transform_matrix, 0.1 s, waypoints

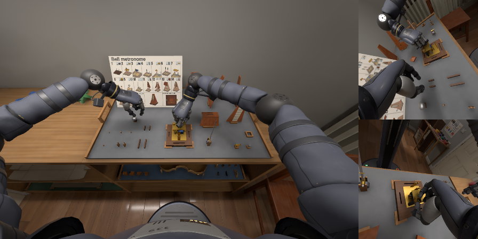R 523 -21 900, -1 -1 -100, -78 63 0, 4, tips 17 33 106, 18 60 106, 7 44 71, -10 40 63, -21 40 57. L 534 203 966, 0 0 -100, -26 96 0, 7, tips 15 -31 124, 15 -63 125, 6 -44 74, -10 -40 66, -21 -39 60. Base. Head 0 50. Camera 128 0 1410, 64 0 -77, 0 -100 0
right matrix: -0.628 -0.778 -0.007 0.523 -0.778 0.628 -0.006 -0.021 0.009 0.001 -1.000 0.900; gripper: 0.004; thumb: 0.017 0.033 0.106; index: 0.018 0.060 0.106; middle: 0.007 0.044 0.071; ring: -0.010 0.040 0.063; little: -0.021 0.040 0.057
left matrix: -0.965 -0.263 0.001 0.534 -0.263 0.965 0.000 0.203 -0.001 -0.001 -1.000 0.966; gripper: 0.007; thumb: 0.015 -0.031 0.124; index: 0.015 -0.063 0.125; middle: 0.006 -0.044 0.074; ring: -0.010 -0.040 0.066; little: -0.021 -0.039 0.060
base: 0.000 0.000 0.000
head: 0.002 0.873

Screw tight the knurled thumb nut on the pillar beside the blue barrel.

right matrix: -0.997 -0.074 0.002 0.525 -0.074 0.997 -0.007 -0.023 -0.001 -0.007 -1.000 0.900; gripper: 0.000; thumb: 0.019 0.043 0.102; index: 0.020 0.052 0.103; middle: 0.007 0.044 0.066; ring: -0.010 0.040 0.059; little: -0.021 0.040 0.054
left matrix: -0.965 -0.264 0.004 0.534 -0.264 0.965 -0.002 0.203 -0.003 -0.003 -1.000 0.967; thumb: 0.015 -0.032 0.124; index: 0.016 -0.063 0.126; middle: 0.007 -0.043 0.074; ring: -0.010 -0.040 0.065; little: -0.021 -0.039 0.059
head: 0.004 0.872
